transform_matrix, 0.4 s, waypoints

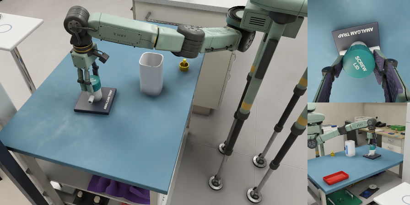R 674 477 107, 0 0 -100, -7 100 0, 59. Base. Camera 183 1042 748, 27 -63 -73, -92 -39 0
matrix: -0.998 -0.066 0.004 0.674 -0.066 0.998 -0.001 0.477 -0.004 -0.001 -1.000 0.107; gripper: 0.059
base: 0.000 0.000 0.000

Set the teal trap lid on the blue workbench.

matrix: -1.000 0.024 0.003 0.670 0.024 1.000 -0.002 0.478 -0.003 -0.002 -1.000 0.130; gripper: 0.050
